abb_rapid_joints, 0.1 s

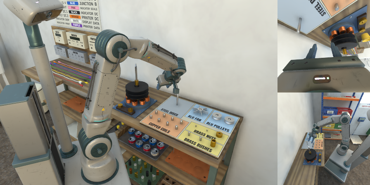R joints -11 12 7 110 46 56 -101, 468 270 154, -3 64 -77, -100 -4 0, 48. Torso joints 369. Base. Camera 78 -622 668, 23 84 -49, 96 -29 -4
MoveAbsJ [-10.7,12.4,7.2,110.3,46.4,55.6,-101.2], vmax, fine, tool0;
g_MoveTo 48.1;
Set_torso [369.5];
Set_base [0.0,0.0,0.0];

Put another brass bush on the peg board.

MoveAbsJ [-14.0,6.5,9.4,114.5,46.8,53.1,-95.6], vmax, fine, tool0;
